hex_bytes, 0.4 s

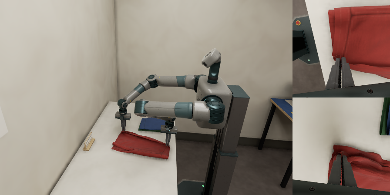R -176 1020 1494, 1 100 -1, 97 -1 -23, 4. L 201 1029 1313, -1 100 0, -99 -1 13, 4. Base. Camera 1869, 1 42 91, 100 -3 0

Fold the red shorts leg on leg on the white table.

8368098038077FC80AFD0800800800800800800FFF800800800
